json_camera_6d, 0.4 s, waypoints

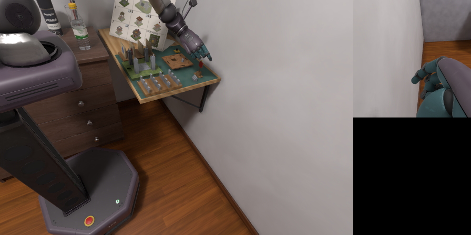R 134 -290 775, 60 35 72, 33 71 -62, 43, tips 15 7 124, 16 87 125, 6 44 75, -10 40 66, -21 39 60. Base. Camera 1293, 9 -68 -73
{"arm": {"position": [0.134, -0.290, 0.775], "rotation": [0.728, -0.609, -0.314, 0.325, 0.710, -0.624], "gripper": 0.043, "thumb": [0.015, 0.007, 0.124], "index": [0.016, 0.087, 0.125], "middle": [0.006, 0.044, 0.075], "ring": [-0.010, 0.040, 0.066], "little": [-0.021, 0.039, 0.060]}, "base": [0.000, 0.000, 0.000]}

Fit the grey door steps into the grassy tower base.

{"arm": {"position": [0.125, -0.275, 0.794], "rotation": [0.728, -0.609, -0.314, 0.325, 0.710, -0.624], "gripper": 0.029, "thumb": [0.015, 0.014, 0.124], "index": [0.016, 0.078, 0.125], "middle": [0.006, 0.044, 0.075], "ring": [-0.010, 0.040, 0.065], "little": [-0.021, 0.039, 0.059]}, "base": [0.000, 0.000, 0.000]}
